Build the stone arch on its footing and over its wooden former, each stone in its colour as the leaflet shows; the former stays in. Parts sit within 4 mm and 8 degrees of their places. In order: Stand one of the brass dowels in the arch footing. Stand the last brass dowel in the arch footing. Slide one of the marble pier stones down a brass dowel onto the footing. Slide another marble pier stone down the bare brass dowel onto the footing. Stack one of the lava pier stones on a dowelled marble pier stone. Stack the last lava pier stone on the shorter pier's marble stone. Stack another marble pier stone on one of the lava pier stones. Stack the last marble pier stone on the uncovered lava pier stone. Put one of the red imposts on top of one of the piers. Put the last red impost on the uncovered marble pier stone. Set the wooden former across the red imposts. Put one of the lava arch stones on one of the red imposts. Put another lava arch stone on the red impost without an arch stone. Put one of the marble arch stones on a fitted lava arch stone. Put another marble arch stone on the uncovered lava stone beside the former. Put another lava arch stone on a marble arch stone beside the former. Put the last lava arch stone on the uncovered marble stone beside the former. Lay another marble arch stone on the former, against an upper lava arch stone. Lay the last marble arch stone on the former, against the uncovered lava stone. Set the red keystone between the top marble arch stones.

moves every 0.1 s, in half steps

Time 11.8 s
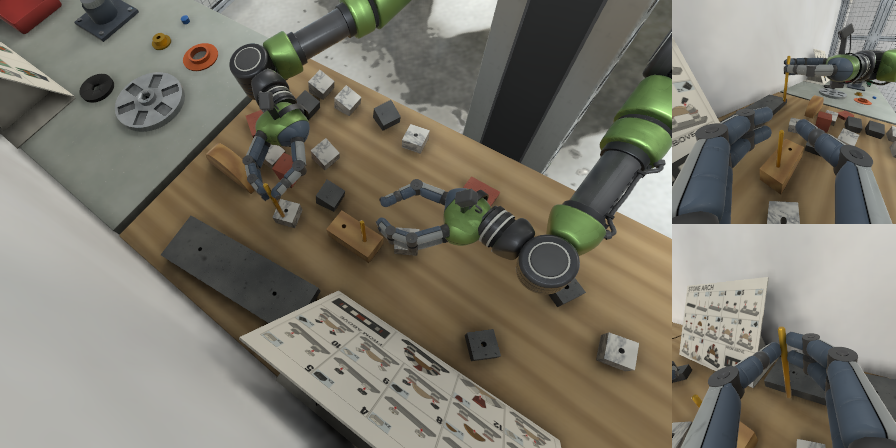C564 R458636329486508401401500514004t500489646i512510647m488510647e525612423 L505645319401509514514500599025t500522646i512479647m488479647e611612356

R504550502e500554500 L502552502e500554500
R504546502e502554500 L504548502e502554502
R502536502e502550502 L502536502e502550504
hold
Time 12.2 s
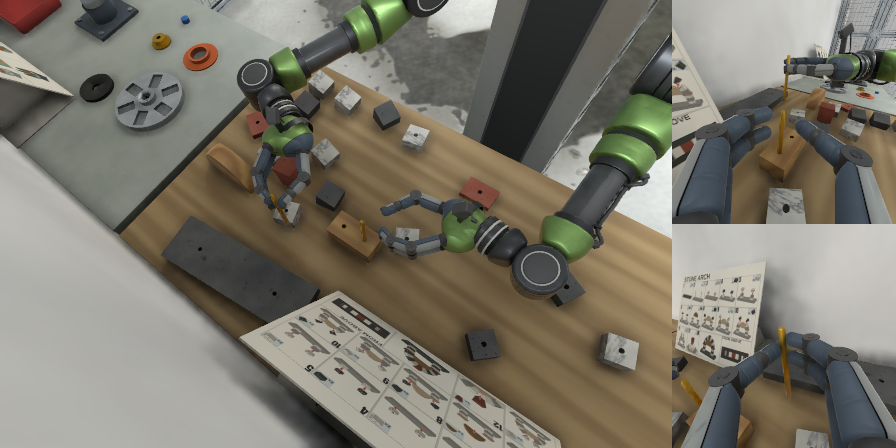C564 R459644329486508401401500514004t500489646i512510647m488510647e525621424 L505654319401509514514500599025t500522646i512479647m488479647e611621356

hold
hold
L502500502
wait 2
R502504500502492514500 L510506500
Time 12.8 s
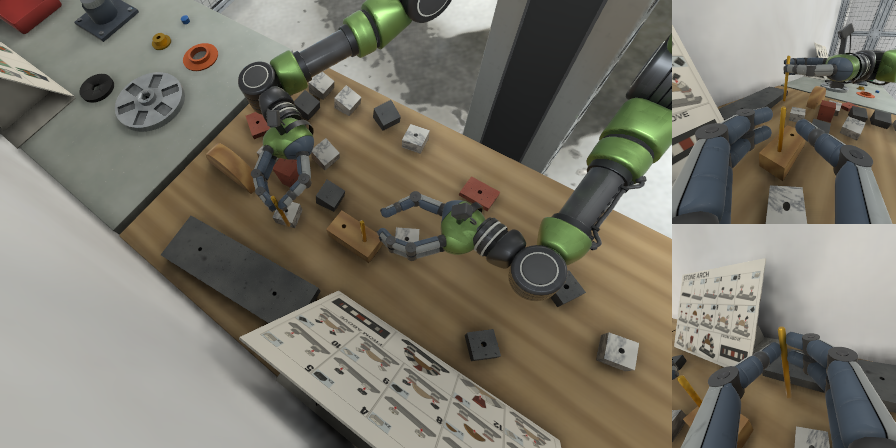C564 R459645329486508401401500514004t500489646i512510647m488510647e525623424 L505655319401509514514500599025t500522646i512479647m488479647e611623356

R502508498506484530500 L516514498
R502514494511472550500 L510522500
R500520494515464564500 L498524500
R498522494517458572500 L492520502
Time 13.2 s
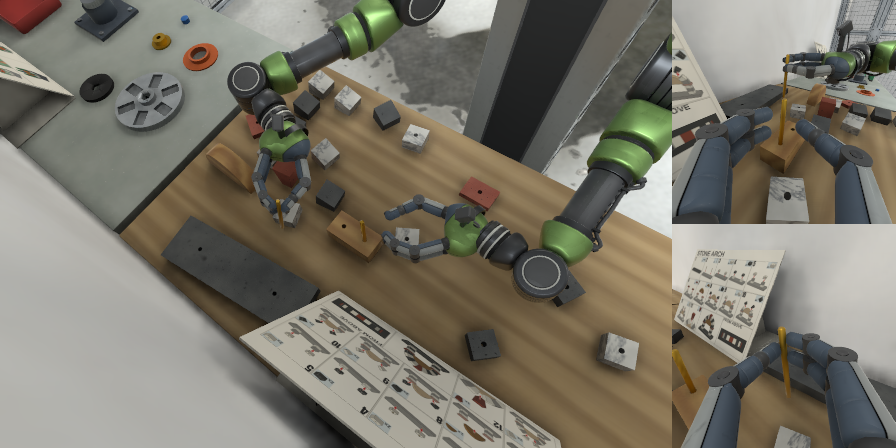C564 R459647328496511401403476501004t500489646i512510647m488510647e520623421 L507658319401509514514500599025t500522646i512479647m488479647e611623356

R496524494519454574500 L492514502
R494522496519450574500
R492522498519448574500
R488520500519448572500
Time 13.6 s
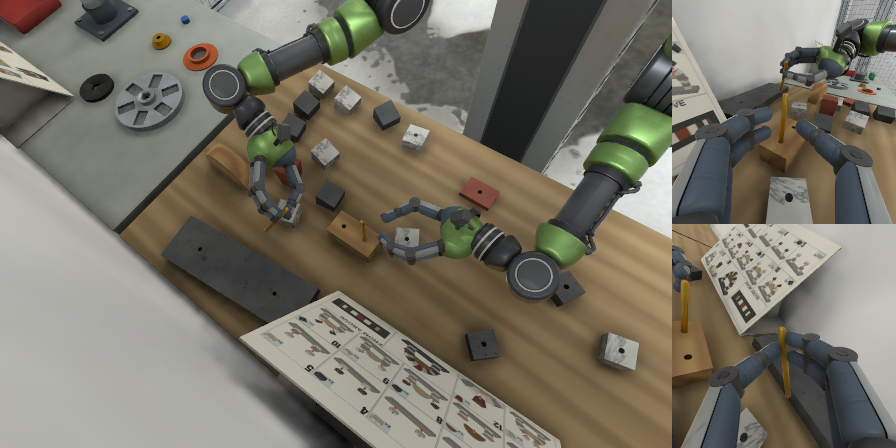C564 R458652327517524404426439472004t500489646i512510647m488510647e512622417 L505660319401509514514500599025t500522646i512479647m488479647e610623355

R484520502519446570500
R480518502519444568500
R478516502521442566500
R476514504521440566500
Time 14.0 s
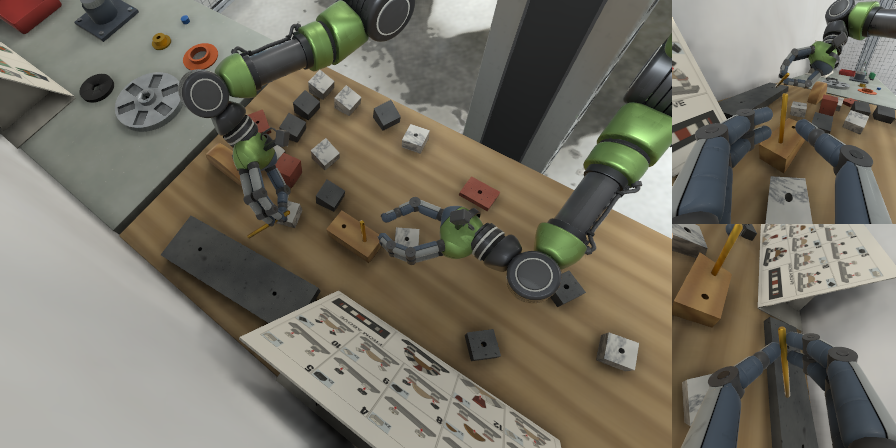C564 R455656327533544416469421447004t500489646i512510647m488510647e505621411 L505660319401509514514500599025t500522646i512479647m488479647e610623355

R476512504523440564500
R472508504525438562500
R470506504527438562500
R468504504527436560500
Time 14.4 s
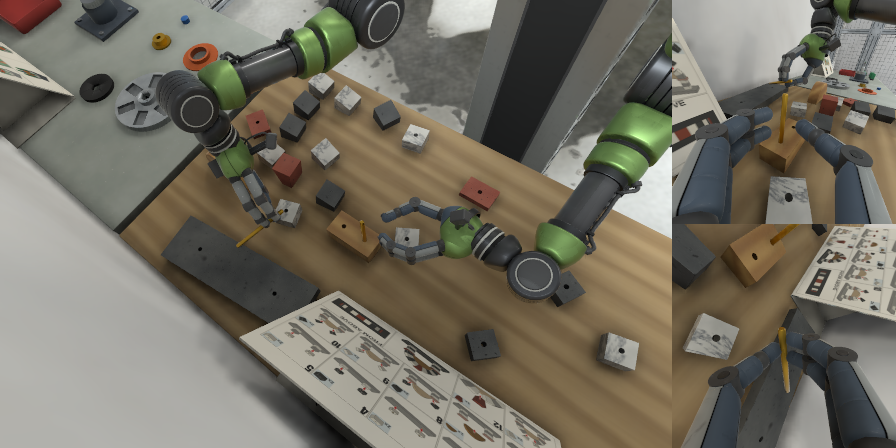C564 R451659328539567437519427434004t500489646i512510647m488509647e500619405 L505660319401509514514500599025t500522646i512479647m488479647e610623355

R468502504529436558500t500506498m500497499
R466500504531436554500
R464496504533436554500
R462494502537434552500
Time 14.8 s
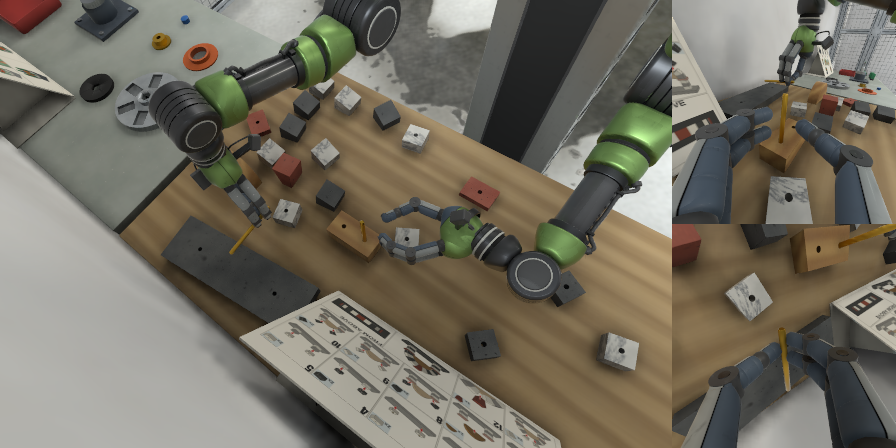C564 R445660330532588465564452440004t500489646i512510647m488510647e498617399 L505660319401509514514500599025t500522646i512479647m488479647e610623355

R462492502539434549500
R462490500541434549500
R464488500539438545500
R474490500528456532500
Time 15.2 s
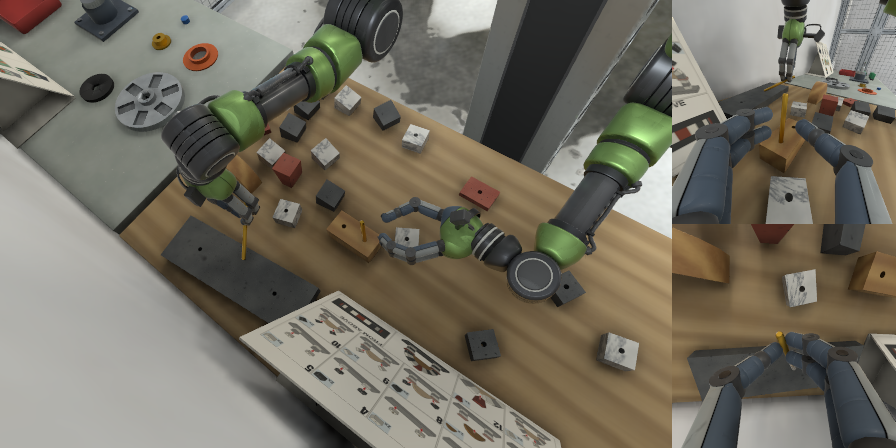C564 R437659330513599496592486464000t500491646i512510647m488508646e499615393 L505660319401509514514500599025t500522646i512479647m488479647e610623355

Rt500504498i500495498m500497499
hold
hold
R502500502500500502500
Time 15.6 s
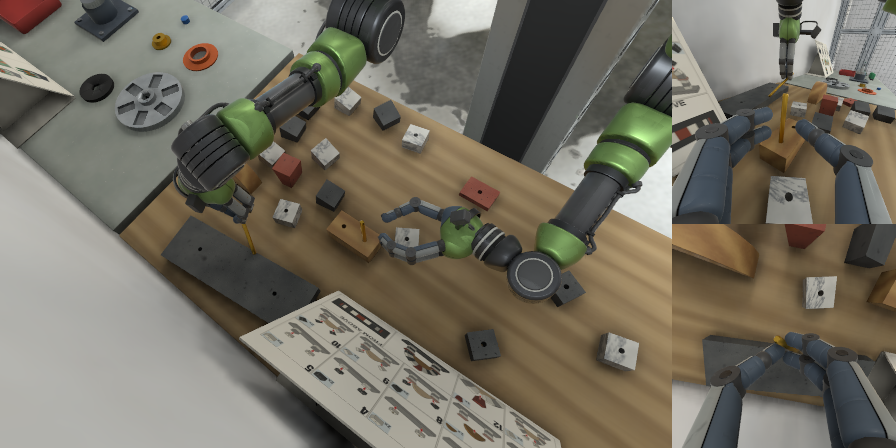C564 R435658331506600504596495473000t500492645i512510647m488505645e500615392 L505660319401509514514500599025t500522646i512479647m488479647e610623355

Rt500502499m500501500
hold
hold
R488492498514480514500
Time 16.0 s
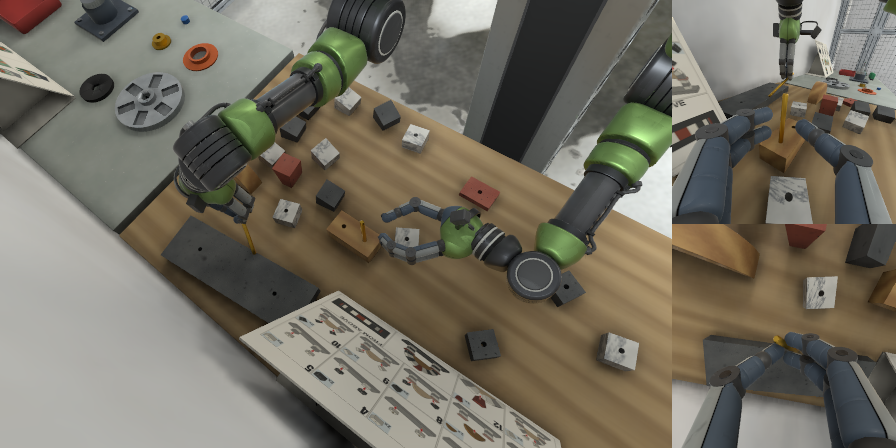C564 R435658331505600504596496473000t500492645i512509647m488506645e500615392 L505660319401509514514500599025t500522646i512479647m488479647e610623355

R474488498530460528500
R466484494545444539500
R464482492551440541500
R464480490553438543500
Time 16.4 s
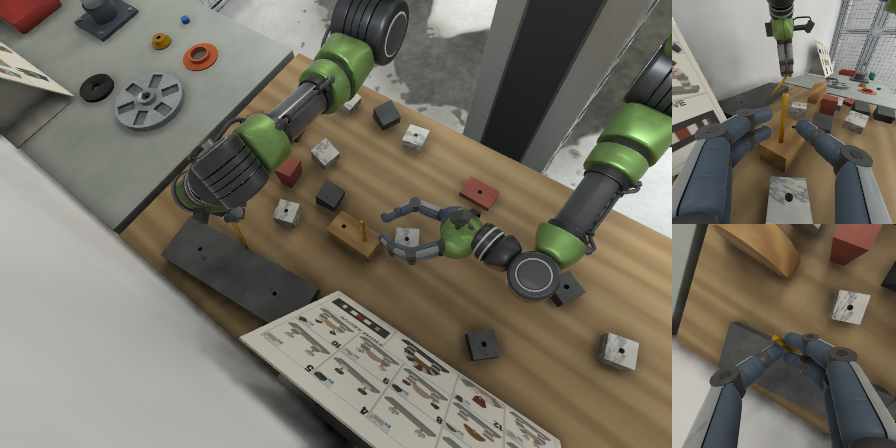C564 R430656330484596523599517500000t500492645i512509647m488506645e502615390 L505660319401509514514500599025t500522646i512479647m488479647e610623355

R466480488555440541500
R466482488555440541500m500499500
R468484486557442541500t500503499
R470484484559444541500i500495498
